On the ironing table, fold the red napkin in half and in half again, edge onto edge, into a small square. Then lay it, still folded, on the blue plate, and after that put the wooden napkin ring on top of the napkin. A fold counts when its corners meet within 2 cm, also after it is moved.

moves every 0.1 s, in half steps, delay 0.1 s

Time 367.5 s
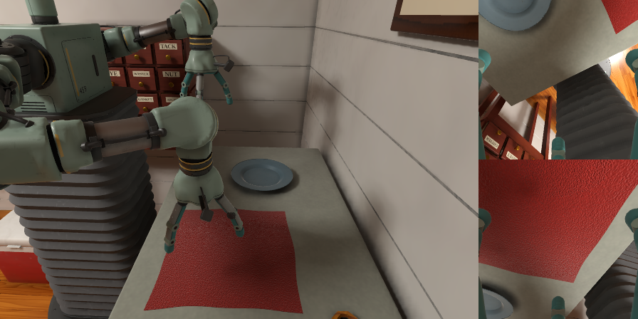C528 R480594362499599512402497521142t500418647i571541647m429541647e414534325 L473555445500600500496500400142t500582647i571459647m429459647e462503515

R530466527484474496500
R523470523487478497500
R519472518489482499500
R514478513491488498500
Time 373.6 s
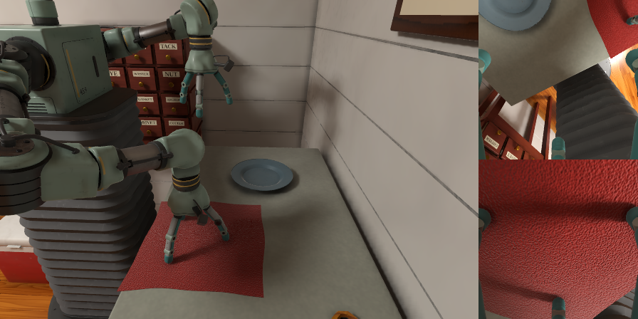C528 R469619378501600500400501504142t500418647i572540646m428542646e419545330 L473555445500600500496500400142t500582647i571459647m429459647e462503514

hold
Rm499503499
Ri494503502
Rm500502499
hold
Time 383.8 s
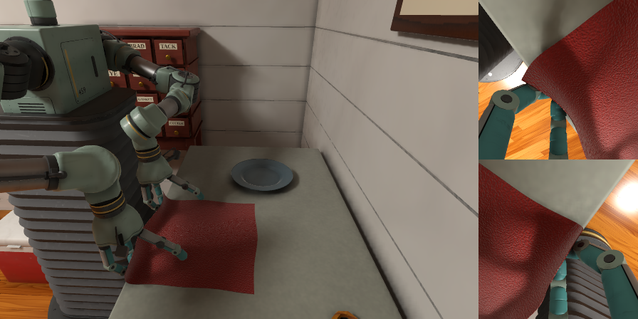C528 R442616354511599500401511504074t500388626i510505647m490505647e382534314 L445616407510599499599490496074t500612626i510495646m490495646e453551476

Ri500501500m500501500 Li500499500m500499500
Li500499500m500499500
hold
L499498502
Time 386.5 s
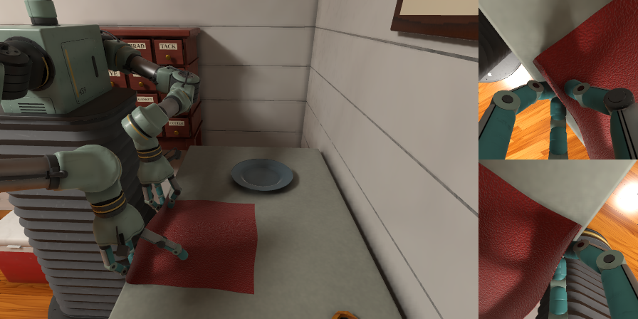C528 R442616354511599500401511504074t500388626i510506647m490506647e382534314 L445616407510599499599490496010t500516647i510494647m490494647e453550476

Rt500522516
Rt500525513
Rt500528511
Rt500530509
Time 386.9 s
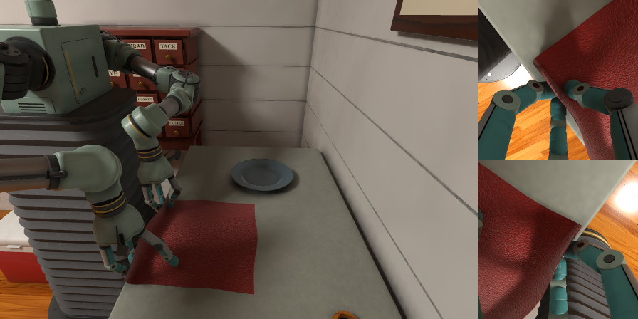C528 R442616354511599500401511504056t500416645i510506647m490506647e382534314 L445616407510599499599490496010t500516647i510494647m490494647e453550476

Rt500530505
Rt500531502
Rt500530499
Rt500530496
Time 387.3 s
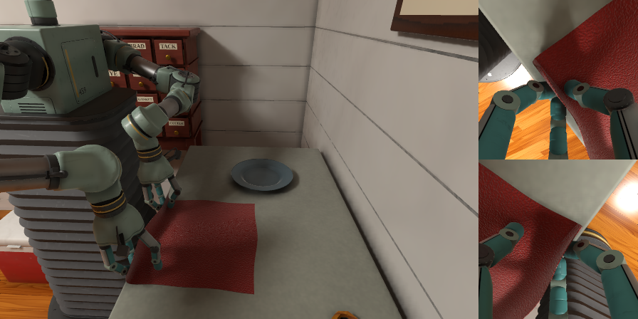C528 R442616354511599500401511504030t500455653i510506647m490506647e382534314 L445616407510599499599490496010t500516647i510494647m490494647e453550476

Rt500525494
hold
hold
Rt500506499i496498500m504498500 Lt500495500i496502500m504502500
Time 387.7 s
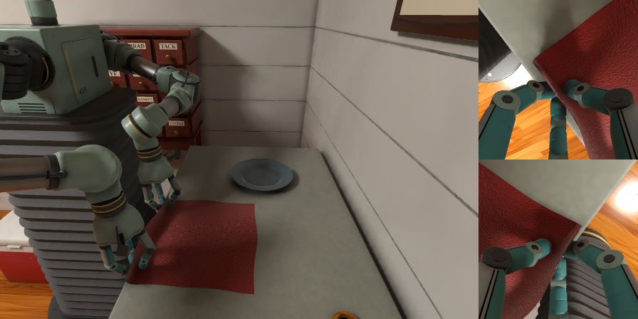C528 R442616354511599500401511504011t500484647i510506647m490506647e382534314 L445616407510599499599490496010t500516647i510494647m490494647e453550476

Rt500505500i495497500m505497500 Lt500494500
Rt500505500 Lt500494500i495503500m505503500
Rt500505500i495497499m505497499 Lt500494500i495503500m505503500
Rt500505500i494497499m506497499 Lt500493499i494504499m506504499
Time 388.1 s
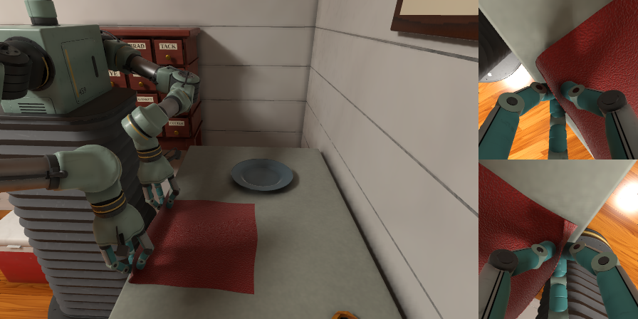C528 R442616354511599500401511504003t500488647i507504648m493504647e382534314 L445616407510599499599490496003t500512648i507495648m493495648e453550476

Rt500506499i494496499m506496499 Lt500497499i493505499m506505499
Rt500503499m505496499 Lt500486493i485510490m516510490
Rt500514493i483489489m515490490 Lt500475485i473517477m528517477
Rt500525485i471483476m527483477 Lt500467477i464521464m536521464
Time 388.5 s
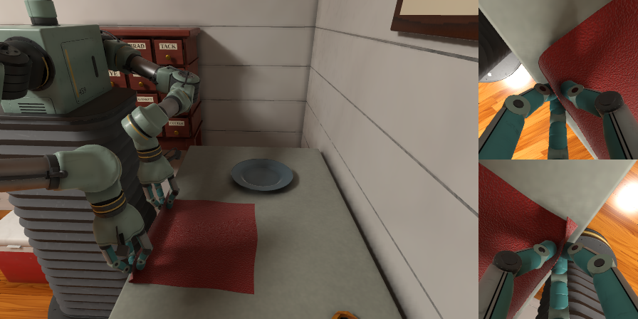C528 R442616354511599500401511504001t500489649i506504649m495504649e383534314 L445616407510599499599490496000t500511649i505497649m495496649e453550476

Rt500532478i463478464m535479465 Lt500468478i465520465m535521465
Li465520466
Rm534481466
Rt500530479i464479465m534481467
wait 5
R501482502499502502500 L501482504501500502500
R505464503500502506500 L505464503502502506500
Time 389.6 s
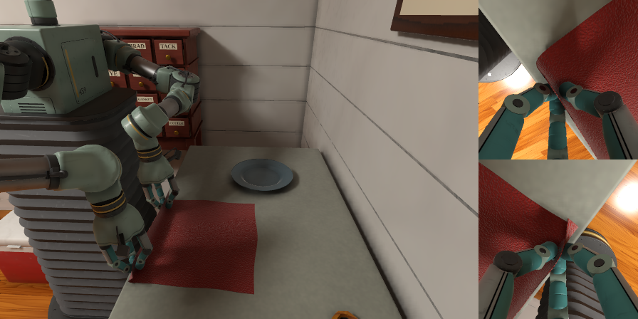C528 R442616354511599500401511504000t500490648i505504649m496502648e383534314 L445616406510599499599490496000t500510648i505497648m496496648e453550476

R511440503498502509500 L511440503500502508500
R516422504498502509500 L515422502500502508500
R518402506498502509500 L517402502500502508500m534520467
R520386505500502508500 L517386502501502510500
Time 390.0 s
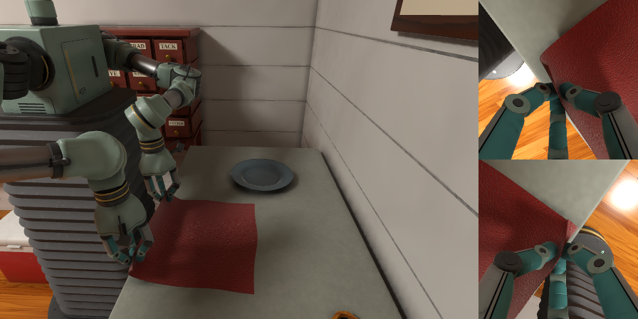C528 R443609354507600499400507505000t500490648i505504649m496502648e384533314 L447609407507600500600493495000t500509648i505498648m496497648e455545476

R520376505501502510500 L517376502501502510500
R520372505501502510500e536468505 L516372504501500510500
R520370507500500506500 L516370504
R520370507499498504500e526476503 L514370505501498504500e501416498
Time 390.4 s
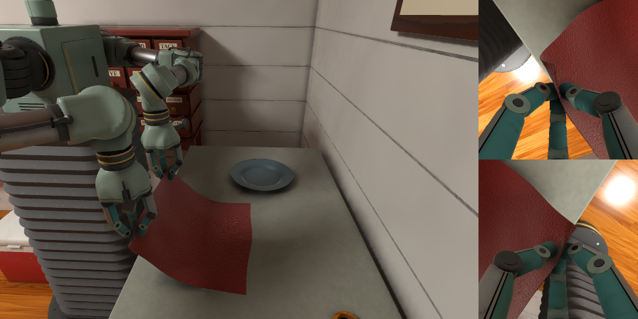C528 R447589354502600500400502506000t500490648i505504649m496502648e388529314 L450590407501600500600499494000t500509648i505499648m496497648e457532477

R519370507e536462509 L514370505e495416497
R520372505501496502500 L512372505500496500500
R529374507500490500500 L512376507500490500500
R539380508500484500500 L510380508500484500500
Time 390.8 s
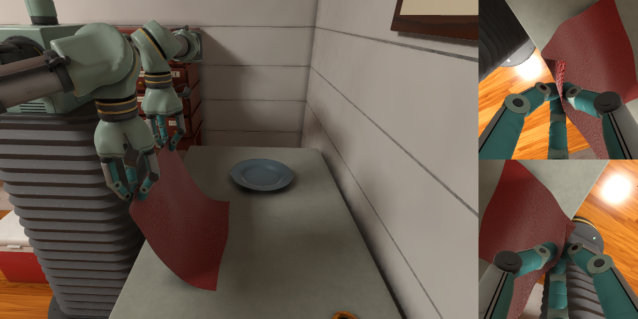C528 R451568355500600500400500505000t500490648i505504648m496502648e394522316 L453568407500600500600500495000t500509648i505499648m496497648e457517477

R554398515498474501500 L507398511500474500500
R567418519498464501500 L501418512500464500500
R573442524498458501500 L497442513500458500500
R576460527500456500500 L495460514500456500500
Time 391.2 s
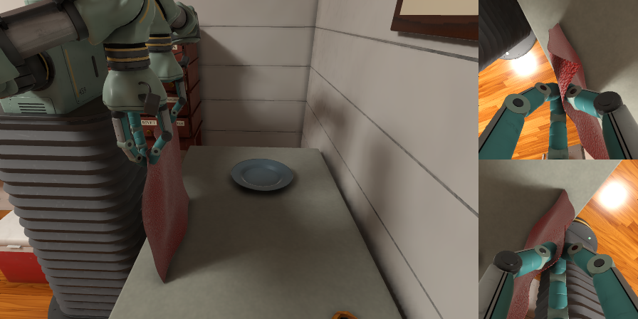C528 R459551356500600500400500492000t500490648i505504648m496502648e404514320 L455551408500600500600500508000t500509648i505499648m496498648e455505477

R572476530500456500500 L493478512500456500500
R570486535500456500500 L493488512500456500500
R567492540499456498500 L490494511500454500500
R564496545499454498500 L490496511500454500500
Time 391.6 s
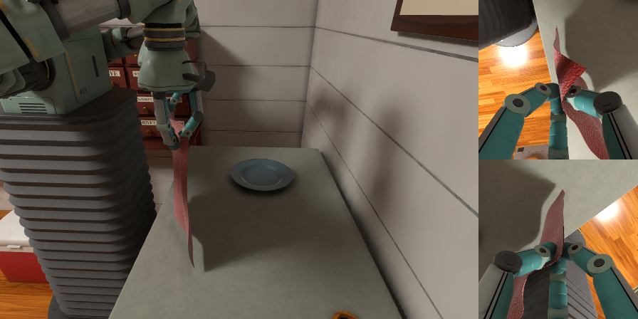C528 R472546361499600500406499467000t500490648i506504649m496502647e415508326 L454546410500600500594500533000t500509648i505498648m496498648e455502478

R561498550499454498500 L490498511500454500500t500470479
R558498555499456498500 L491498513500456500500
R555498560500456500500 L491498513500456500500e504518501
R552498563500456500500 L490498511500456500500e504518499
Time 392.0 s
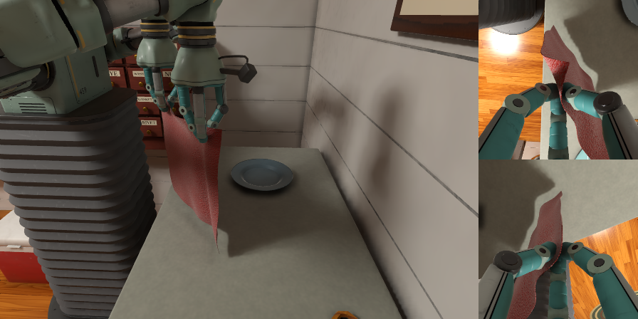C528 R483546368500600500417500444000t500490648i506504649m497502647e424505334 L453546411500600500582500557000t500509648i505498648m495498648e456504479

R549498568500456500500 L489498511500456500500e504518499
R546496571499456498500 L489498511500456500500
R539496576499456498500 L489498513500454500500
R536496579499454498500 L490498515500454500500e504500507
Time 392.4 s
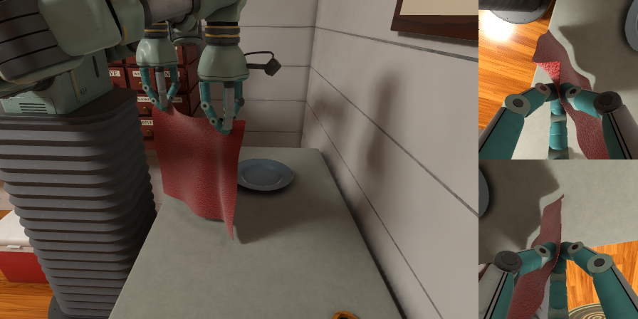C528 R492546379500600500434499425000t500490648i506503649m497502647e434503343 L452546413500600500566500576000t500509648i505498648m495498648e457507480

R531498585500454500500 L490496515500454500500
R527498586500456500500 L490496515500456500500
R522498589500456500500 L490498515500456500500
R516498589499456498500 L490498515500456500500e503498510
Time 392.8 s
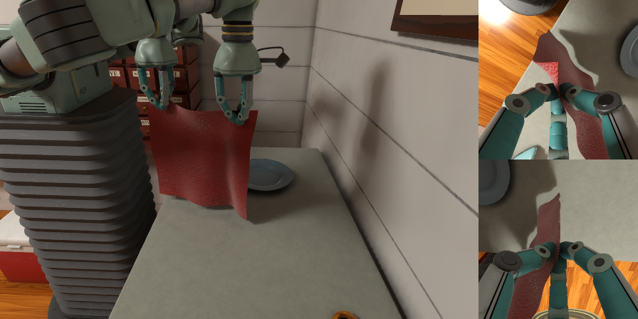C528 R498546392500600499456499410000t500490648i507503649m497502647e441501353 L451546415500600500543500590000t500509648i505498648m495498648e457507482

R511496586499458498500 L490498515500458500500
R505496581500462500500 L489496513500462500500
R503496572500468500500 L491496513500466500500
R500496560502472499500 L492496510500472500500
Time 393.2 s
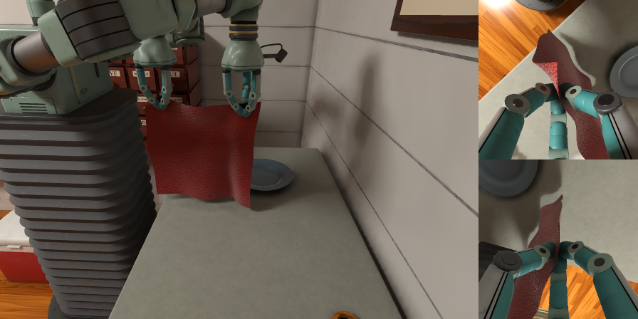C528 R501546406500600499479499402000t500490648i507503649m497502647e446500363 L449546417500600500521500598000t500509648i505498647m495498648e458507483

R498498548502478499500 L492498508500478500500
R497498536502482499500 L493498506500484500500
R498498523500490500500
hold
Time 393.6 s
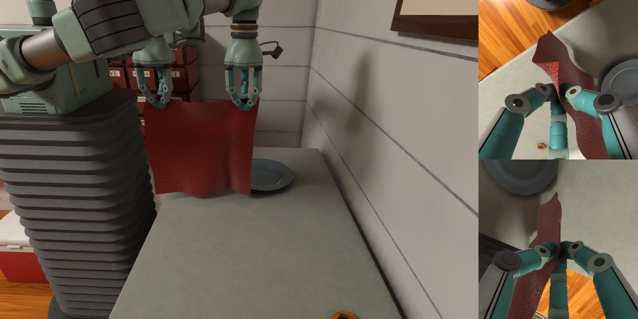C528 R501546415500600500493500400000t500490648i507503649m498502647e449499369 L448546418500600500507500600000t500509648i505498647m495498648e458508484

L497498505500498500500
hold
hold
hold
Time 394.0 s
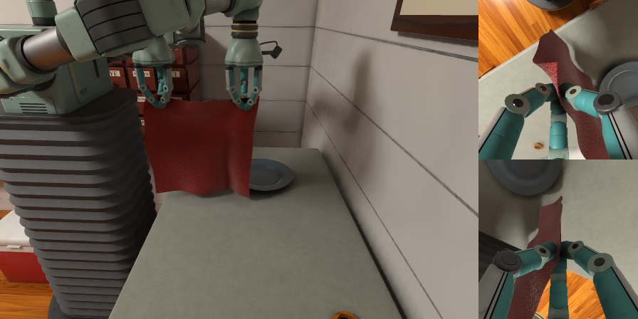C528 R501546416500600500495500400000t500490648i507503649m498502647e449499370 L448546418499600500504500600000t500509648i504498647m495498648e458508484

hold
hold
hold
L496496501
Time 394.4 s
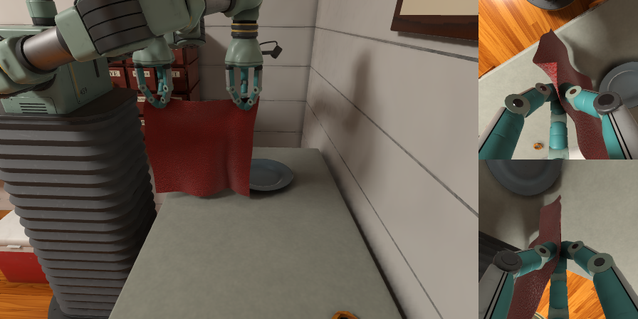C528 R501546416500600500495500400000t500490648i507503649m498502647e449499370 L448546418499600500504500600000t500509648i504498647m495498648e458508484

hold
hold
L497498503
hold
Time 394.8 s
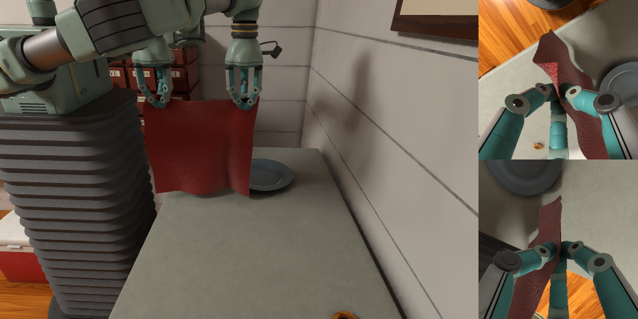C528 R501546416500600500495500400000t500490648i507503649m498502647e449499370 L448546418499600500504500600000t500509648i504498647m495498648e458508484

hold
hold
hold
hold
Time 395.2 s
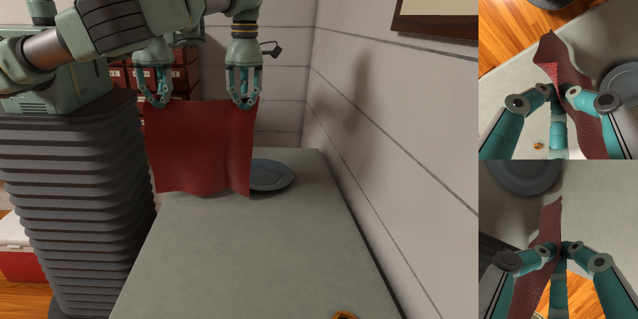C528 R501546416500600500495500400000t500490648i507503649m498502647e449499370 L448546418499600500504500600000t500509648i504498647m495498648e458508484

hold
hold
R496510499 L498512499
R498524492 L498526492499500498500
R498540476496498499500 L496540476496500499500
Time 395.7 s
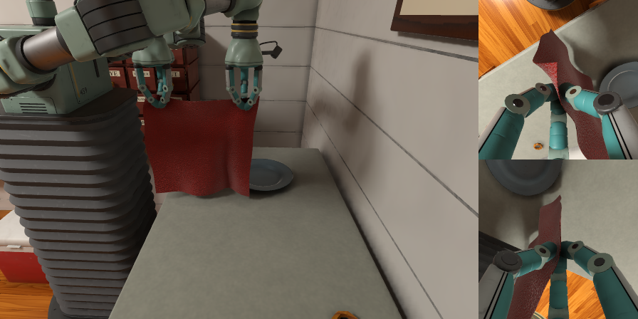C528 R501546416500600500495500400000t500490648i507503649m498502647e449499370 L448546418499600500504500600000t500509648i504498647m495498648e458508484

R497546459492498500500 L496544462491498498500
R495544443488500501500e498528476 L496544445487498499500
R495540435484500500500 L495542435485498500500
R494538431482500501500 L494540431482500501500
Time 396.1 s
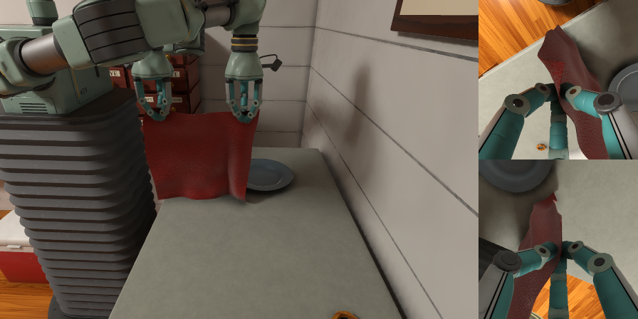C528 R501554410500600496496496400000t500490648i507503649m498502647e449503366 L448553412500600497504503600000t500509648i505498647m495498648e458515480

R494538431480500501500 L494540431479500499500
R494540433480500501500 L494542433477500500500
R495544435480498501500 L495544435477500500500
R493548436480500501500 L496548437477500500500
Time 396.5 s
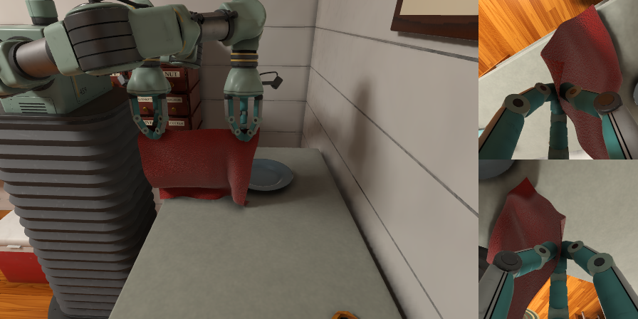C528 R501561398499599485496485401000t500490648i507503649m498502647e447506361 L447561400500599486504514599000t500509648i505498647m496498648e456524474

R494550438479500499500 L496550437477500500500e486558479
R494550438481500499500 L494552439479500499500e485556481
R496552439481500499500 L494552439479500499500
R495554441484500500500 L495554441480500501500
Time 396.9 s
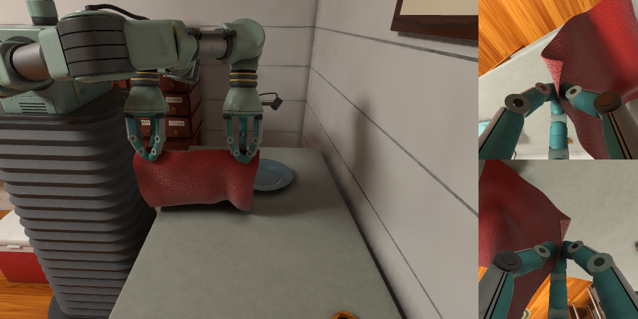C528 R500569386499597474496474403000t500490648i507503649m498501646e446508357 L447569389499597474504526597000t500509648i505498648m496498648e454534470

R495556443484500500500 L496558445480500501500e481558484
R496558447485500500500t500531479 L496560447482500501500e480554487
R495560452486500502500 L495560452482500501500e480552487
R497554457488500501500 L495556458484500500500e480548489
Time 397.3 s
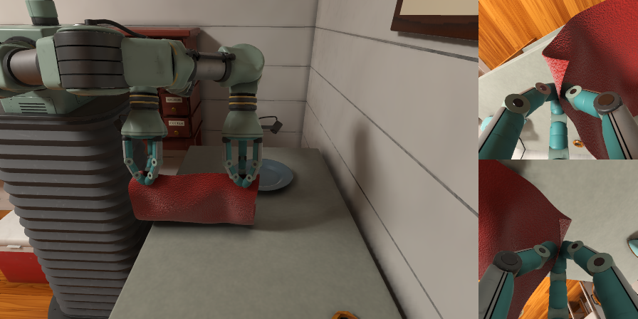C528 R500579376499594466496466406000t500490648i507502649m498501646e445513354 L447579378499593464504536593000t500509648i505499648m496498648e451543467

R495550464490500501500 L495550466485500500500
R495540474 L498540476489500499500
R495530483496500499500 L498530484492500500500e493518496
R497516490m531482469 L497516490
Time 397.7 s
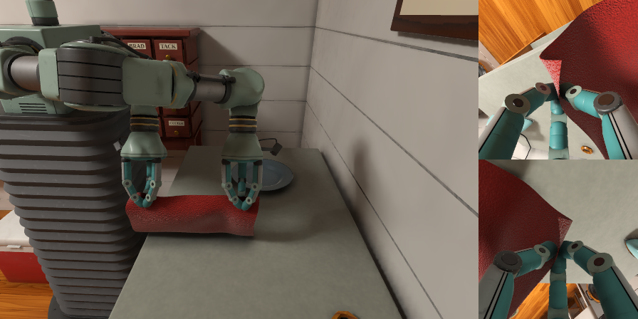C528 R499588369498592460496460408000t500490648i507502649m498501646e444518353 L446588371499590457504543590000t500509648i505499648m496498648e448550466

hold
R498500501
hold
hold
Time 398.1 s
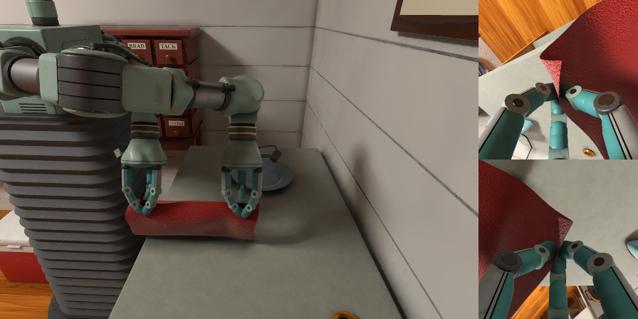C528 R499591368498591459496459409000t500490648i507502649m498501646e444519353 L446591370498589455504545589000t500509648i505499648m496498648e447551466

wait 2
R497500513504500501500 L498502515506500498500
R499506527510500499500 L499506527512500499500
R499514544516500500500 L499514544520500499500
R499520556520500499500 L500520556525500500500
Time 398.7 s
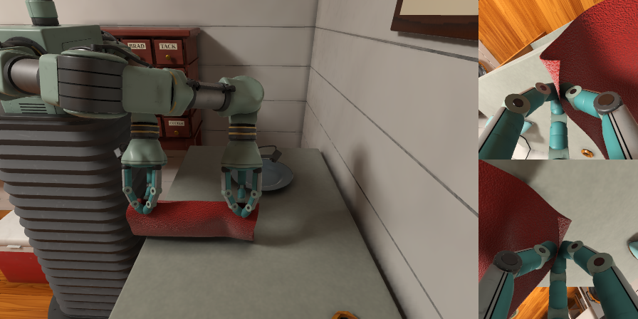C528 R499591369498592461496461408000t500490648i507502649m498501646e444520353 L446591372499590457504543590000t500509648i505499648m496498648e448550466

R499524565522500498500 L499526565527500499500
R500530568520500499500 L500530568527500499500
R500534568520500499500 L500534570522502498500
R499536566518502499500 L500536570520502499500
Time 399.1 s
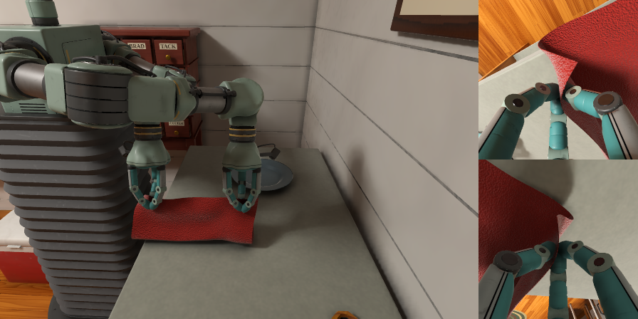C528 R500596379499596472496472404000t500490648i507503649m498501646e445525354 L447596381499596471504529596000t500509647i505498648m496498648e450548468

R499538565518502499500 L502538568518502499500
R498540563516502500500e511552524 L499542566518502499500
R499546558514500498500e511552526 L500544562516502500500
R498548554512500499500e509552527 L499548558515502500500t500471480
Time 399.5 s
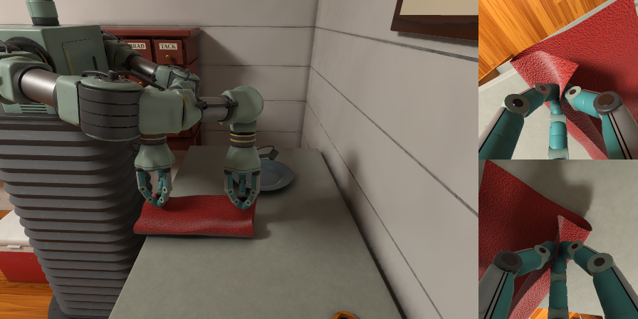C528 R500603390499598482495482402000t500490648i507503649m498501646e447531357 L447603393500598482505518598000t500508647i505498648m496498648e452549474

R499546550510500499500 L499546552512500499500
R497542544510502499500 L498542546508500500500
R497532536 L500534537506500500500
R497526528506502498500 L500526529506500500500
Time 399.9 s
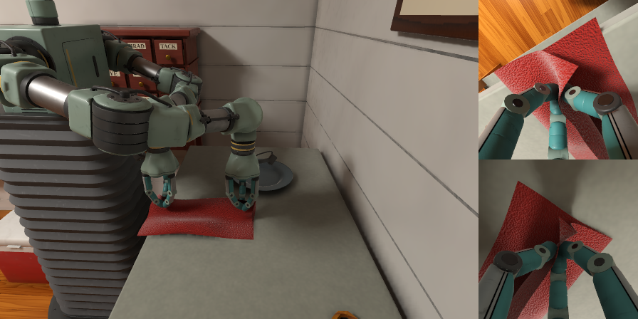C528 R500611399499599489495489401000t500490648i507503649m498501646e448539361 L447611402500599489506511599000t500508647i505498648m496497648e453552478

R498512517 L498514517
L496506509502500499500
L497500505
hold
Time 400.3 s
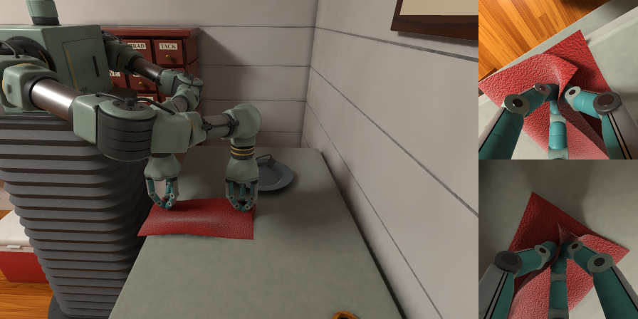C528 R500615402499600491494491401000t500490648i507503649m498501646e448542362 L448615405500600491506509599000t500508647i505498648m496497648e454553480

hold
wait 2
Rt500530480i463480466m531482470 Lt500472481i466519467m534520467
Rt500519487i475487479m520489482 Lt500483488i477513479m522513479
Rt500496496i501502494m495503496 Lt500507497i502498495m497498495
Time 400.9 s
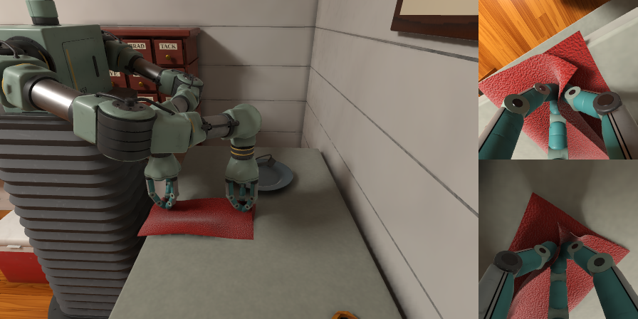C528 R500615402499600491494491401000t500490648i507503649m498501646e448542362 L448615405500600491506509599000t500508647i505497648m496497648e454554481

Rt500481498i520513498m476513500 Lt500520500i521488499m478488499
Rt500477500i522514499m474514501 Lt500524501i525486500m474487500
Rt500480501m476513502 Lt500520501
Rt500492501i509505501m489506501 Lt500509500i510494500m490494500
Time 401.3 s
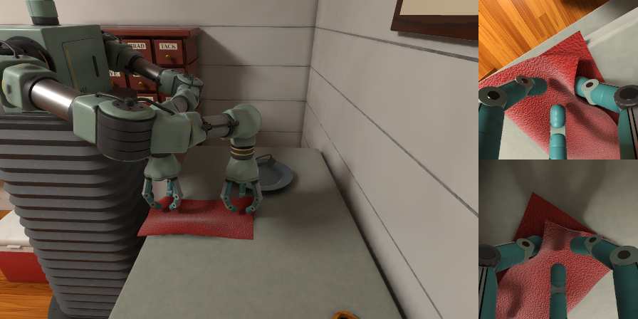C528 R500614402499600491494491401039t500471646i524514646m478513646e448542362 L448615405500600491506509599038t500528647i523487646m477486646e454554481

Ri503501500 Lm497499500
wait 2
Rm501500500
hold
L499494502
R497482505 L497480505
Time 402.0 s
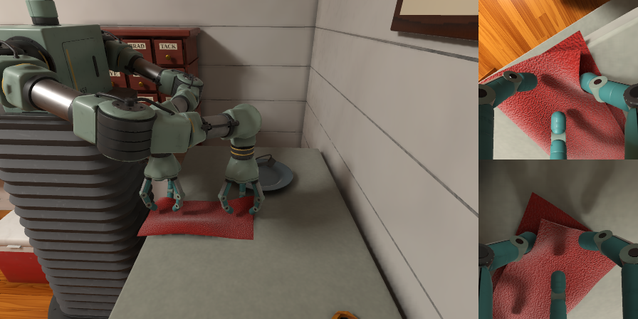C528 R500615402499600491494491401051t500467647i529516647m471517646e448542362 L448615405500600491506509599051t500534646i529483646m471484646e454554481

R498462509 L498462509
R499436511 L498438515499502498500
R498420509500504500500 L496422518502504499500
R496418501504514499500 L494418518504514499500
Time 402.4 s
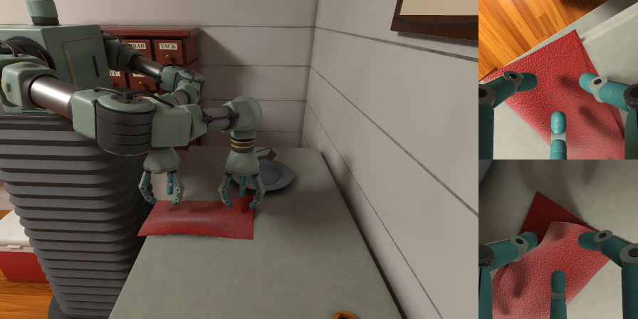C528 R500608403500600491494491401050t500467647i529516647m472517646e448539362 L448608407500600491507509599051t500534646i529483646m471484646e455550481

R496426493508524498500 L494424516508524500500
R496436485510530499500 L493434514512530497500
R497442482510530499500 L493442512512530497500
R498452484508524500500 L492454510510526497500
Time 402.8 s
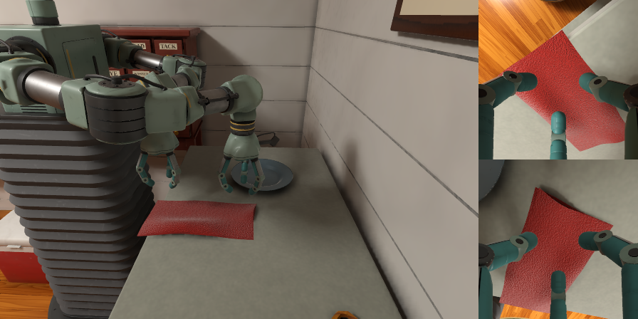C528 R500596402499600496481496402050t500467647i529516647m472517646e448532359 L447596409500600496519504598051t500534646i529483646m471484646e458540481

R497464490506518498500 L494464510506518500500
R497476497 L496478507504512501500
hold
hold
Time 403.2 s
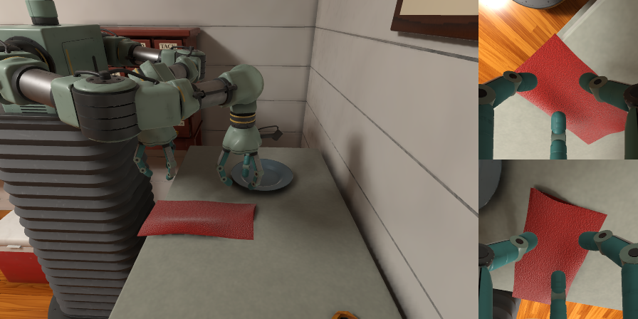C528 R500591400500600499471499404050t500467647i529516647m472517646e446530355 L446591410500600500530500595051t500534646i529483646m471484646e458533480

hold
L499498502
hold
Lt500523500i493504502m507504502
Lt500523501
Lt500525500i493504502m507504502
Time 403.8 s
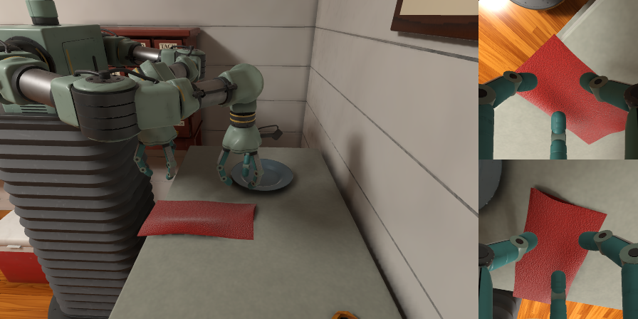C528 R500591400500600499471499404050t500467647i529516647m472517646e446529355 L446591410500600500530500595052t500538647i528484647m472484647e458533480

Lt500525496i492505501m509505500
Lt500525494i491506499m510505499
Lt500524493i489506498m511506498
Lt500517495i492505498
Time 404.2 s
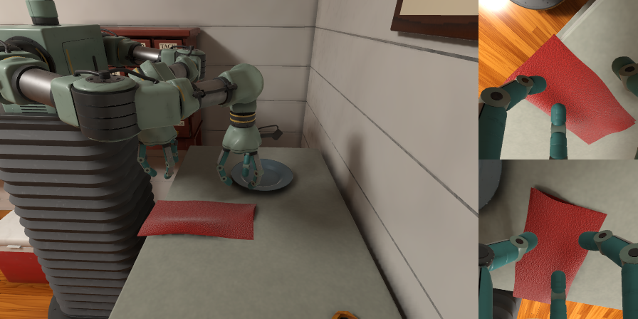C528 R500591400500600499471499404050t500467647i529516647m472517646e446529355 L446591410500600500530500595060t500572644i519489649m482490648e458533480

Lt500512496
Lt500509497
Lt500508497
Lt500507497i499500500
